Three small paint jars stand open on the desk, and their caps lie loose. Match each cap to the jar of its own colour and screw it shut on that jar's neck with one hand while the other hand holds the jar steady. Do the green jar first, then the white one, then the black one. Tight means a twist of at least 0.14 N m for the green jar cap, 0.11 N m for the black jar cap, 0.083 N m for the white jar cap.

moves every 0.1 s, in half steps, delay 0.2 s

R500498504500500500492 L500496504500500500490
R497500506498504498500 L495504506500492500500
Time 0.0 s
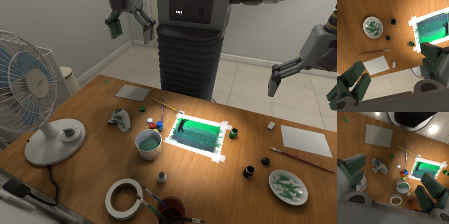C546 R470554387500600500592500460112e404511462 L578566324500600500408500538112e647522396

R495506508499508492472 L491518511500480500462
R489512511495514484500 L484540519500462500500
R485520515494522477500 L478558526500444500500
R482524518492526473481 L473572530500432500474
R482526518495528471500 L473572532498430500500
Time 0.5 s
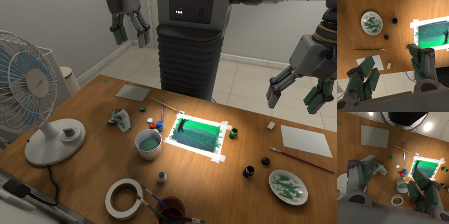C546 R468558389512599496585487449080e399515467 L574576328500600500400500506071e648524396

R482526518495530469500 L473576532500428500500e496510496
R482526516497528468495 L473574534500428500496
R482526516499526470500 L471568533500430500500
R482526518499526470500 L469566535500430500500
R480528520499528466500 L469562535500432500500
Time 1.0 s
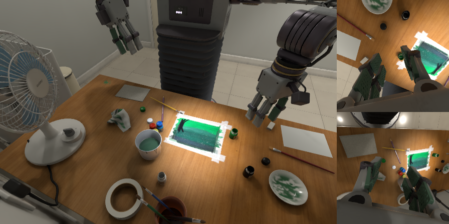C546 R463565393537592487562465430058e389525483 L566597335500600500417500444046e647528395

R478532522502532458500 L468558537500436500500
R476536524506534454500e482536583 L473542532498450502500e485502489
R476538524508534453500e489532581 L482522520498470502500e489502491
R476538526509532451500 L491506509500486500500e493504493
R476538524511528449500 Le494500495
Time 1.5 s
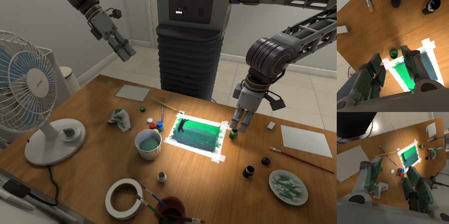C546 R458574398561575476526452416058e384535505 L560608342500600499448500414046e645531393

R474538524515526449500
R474538524517524449500 L502496502
R474536524517520447500
R476538524517518447500
R476538524519514447500
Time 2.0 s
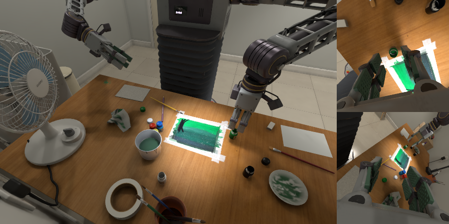C546 R450586404585541466481464409058e384542521 L560609343500600500450500413046e644531393

R476538524521512446500
R476534522521508448500
R480530520518506453500
R484524517513504463500e501516486
R491516511510504477500
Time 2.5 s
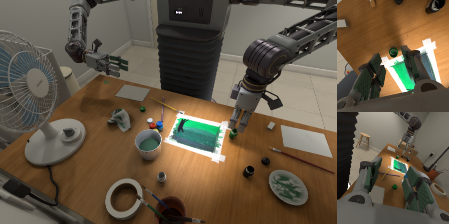C546 R444596410592506462462494408058e385549523 L560609343500600500450500413046e644531393

R495504506505502488500
hold
hold
hold
hold
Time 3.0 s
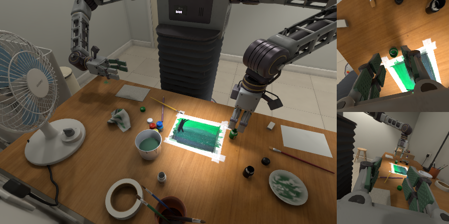C546 R443598411592500461461500408058e386550522 L560609343500600500450500413046e644530393

hold
R504494502 L502496502
L502494502
hold
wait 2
L500512502
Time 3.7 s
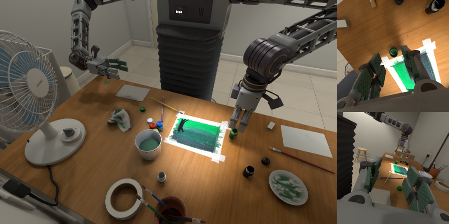C546 R443597411592500461461500408058e386549522 L560608343500600500450500413046e645530393

L498526500500498502497
L500540500
L500544500
L500534502
L500518502
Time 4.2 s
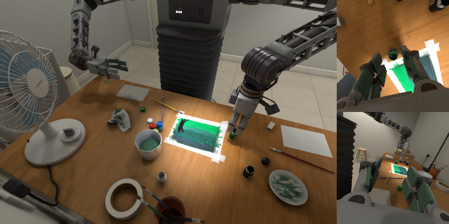C546 R443597411592500461461500408058e386549522 L559616342500600500451500413043e643533392

hold
hold
L502498502498500500460
L500498502498500500460
L500498502500500500460
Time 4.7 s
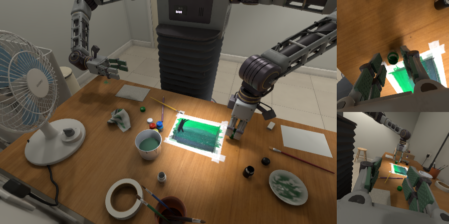C546 R443597411592500461461500408058e386549522 L559619343500600500451500413033e643533392

hold
L502496500
hold
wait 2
L502488502
L500474502
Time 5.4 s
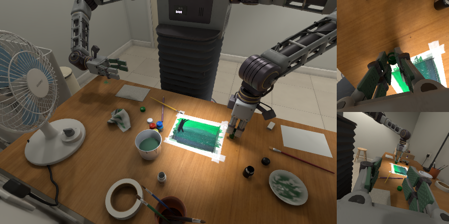C546 R443597411592500461461500408058e386549522 L559619342500600500451500413019e643533392

L496450504
L489432509
L472426522
L451432532e475476484
R500498502 L428450546e458478472
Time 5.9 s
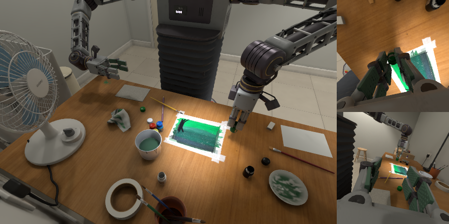C546 R443597411592500461461500408058e386549522 L555604345499600499451499413018e644531392

L413468554e445484465
L406478560e433484462
L404480564e429484463
L402480563e425482465
L404480562
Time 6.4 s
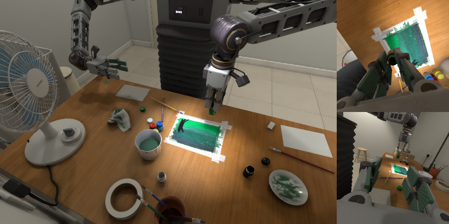C546 R443597411592500461461500408058e386550522 L533597358500600500451500413018e630525384

R502496502 L402480563500502502500
L404484562
L404482562e405486479
L406480562e403486485
L406480562e400488491
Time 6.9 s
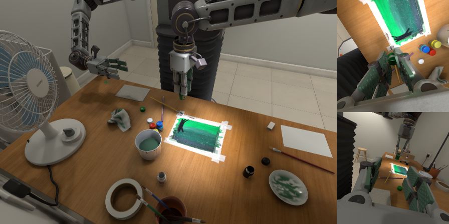C546 R443597411592500461461500408058e386549523 L507593374500600500450500413018e607522377

L406482562e398492497
L404480562e395492503
L404480562e395494509
L406482562e398496515
L404480562e396496523
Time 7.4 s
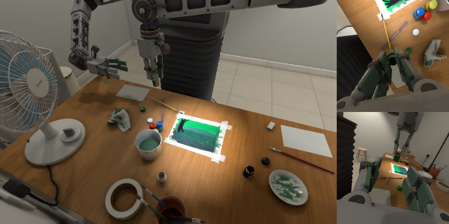C546 R443597411592500461461500408058e386549523 L481589391501600500450500413018e579518376

L406480560
L411482556
L419488549
L428490540
L441494529e439500533
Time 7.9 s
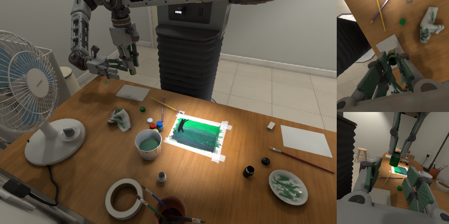C546 R443597411592500461461500408058e386549523 L456585406501600500450500413018e554518384

L452496522
L467496515
L481496510
hold
L500498502
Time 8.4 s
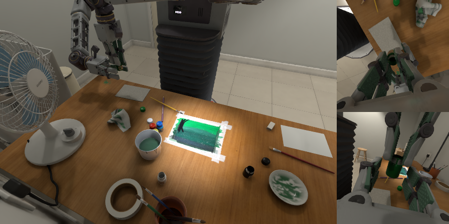C546 R443597411592500461461500408058e386550523 L444584411500600500450500413018e542518390

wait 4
L504496500
hold
hold
L504496500
hold
hold
R500498502500500500489
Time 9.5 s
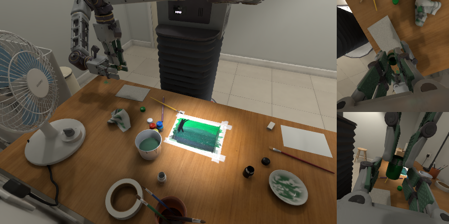C546 R443597411592500461461500408058e386550523 L443584411500600500450500413017e542518390

R496500504500500500478
R496500504
R496500504
hold
hold
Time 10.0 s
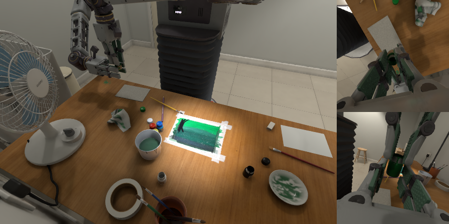C546 R441598412592500461461500408036e386550523 L443584411500600500450500413017e542518390

R502498500500500500464
hold
hold
R502496502
hold
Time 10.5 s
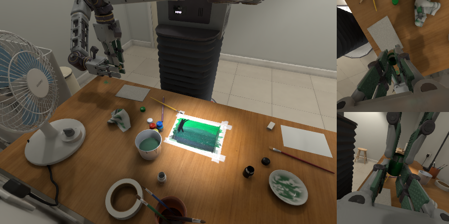C546 R441598412592500461461500408025e386550523 L443584411499600499450499413017e542518390

R502496500
hold
hold
L504498502500500500524
hold
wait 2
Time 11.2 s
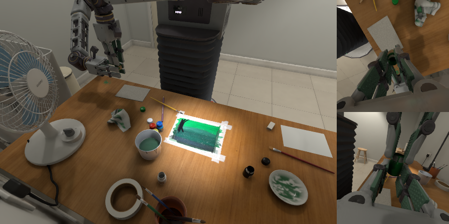C546 R441598412592500461461500408025e386550523 L443584411500600499450499413036e542518390

hold
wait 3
L502488500
L504480496
L516472483500504500500
L531472467502508500504
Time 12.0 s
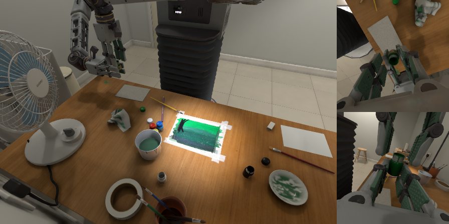C546 R441598412592500461461500408025e386550523 L444583411500600499450499413042e542518390

L549486444502510500500
L563508429500514500500
L563536425500518500500e559518467
L560562431500518498500e551526472
L552582440500518498500e540538478
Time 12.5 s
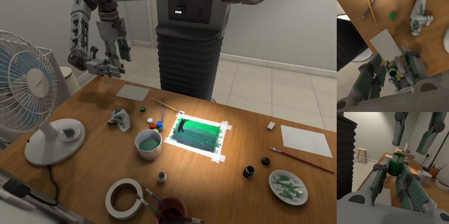C546 R441598411592500461461500408025e386550523 L456583396499600500441500420046e556519383

L547596446500518498500e534548481
L538594457500516500500e525546486
L531586467500514500500
L522564480500510500500
L513538489500506500500
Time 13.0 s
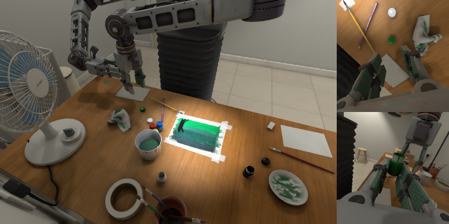C546 R441598412592500461461500408025e386550523 L466605383500600501430501429046e565530378

L506516497500504502500
hold
hold
hold
L504506498498500500500
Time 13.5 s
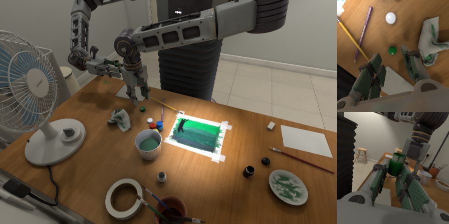C546 R441598412592500461461500408025e386550523 L468613381500600501427501432046e567533377

L506516497
L508530497498498500500
L506540497498498500497
L504544500
L502536502
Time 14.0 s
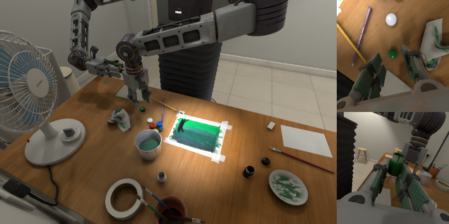C546 R441598412592500461461500408025e386550523 L469621380501600500427500431043e566536377

L502522500e492510503
L504512500e496506502
Le494498501
hold
L500492500
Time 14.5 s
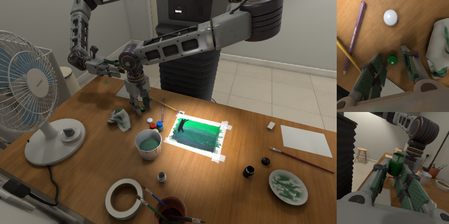C546 R441598412592500461461500408025e386550523 L469626380501600499427500432043e565538378

L502498502500500500460
L502498502500500500460
L502496500500500502460
L502496500500500502469
hold
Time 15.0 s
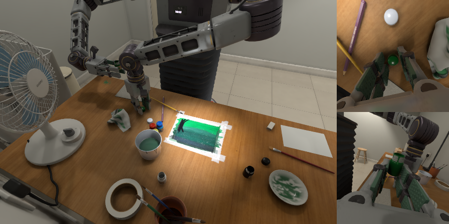C546 R441598412592500461461500408025e386549523 L469626380500600499427500432023e565538378

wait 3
L504486502
L502472502
L497448506500498500500
L493426513500496498500
L484406523500492500500
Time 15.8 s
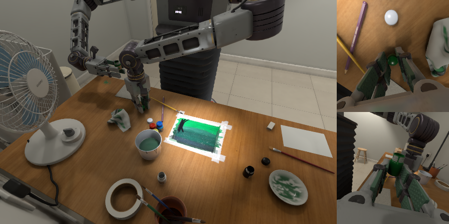C546 R441598412592500461461500408025e386549523 L469622380500600499427499431023e566535377

L477396532500488500500e481456508
L470390537500484500500e471450513
L468388541502484498500e466452517
L464392545502486498500e462458521
L461400549500486500500e458458524
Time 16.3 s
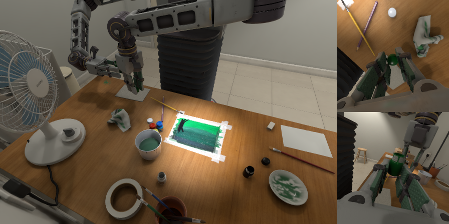C546 R441598412592500461461500408025e386550523 L463596388500600499435499424023e562523380

L455424558500484500500e447468529
L448448568500484500500e437480534
L445478571500486500500e434494536
L450500564500490500500e441502535
L466510545500492502500
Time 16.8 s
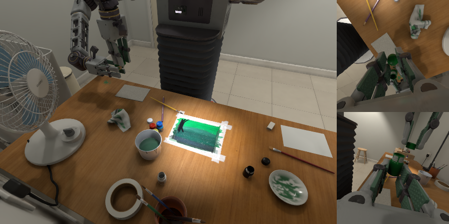C546 R441598412592500461461500408025e386549523 L449576404501600500447500415023e548515388

L482512524
L495512510
L502508504
hold
hold
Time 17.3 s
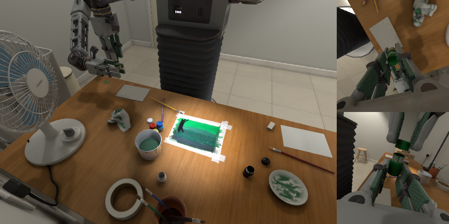C546 R441598411592500461461500408025e386549523 L443580411500600500450500413023e542517391

hold
L502498500
L502500500
L504502500
L504504500
L504506500
